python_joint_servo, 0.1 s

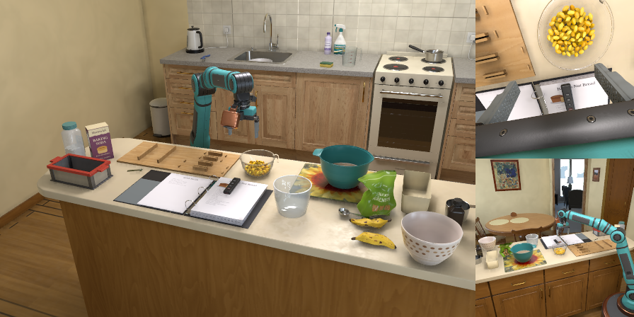R joints -51 17 63 0 100 43, 534 584 1110, 0 0 -100, -15 99 0, 110. Base. Camera 2073 1451 1851, -78 -45 -44, -49 87 -4
arm.servo_j([-0.892, 0.296, 1.096, 0.000, 1.747, 0.745])
arm.gripper.move(0.110)
base.move(0.000, 0.000, 0.000)

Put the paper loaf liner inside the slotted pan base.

arm.servo_j([-0.892, 0.298, 1.095, -0.001, 1.748, 0.745])
base.move(-0.002, 0.019, 0.000)
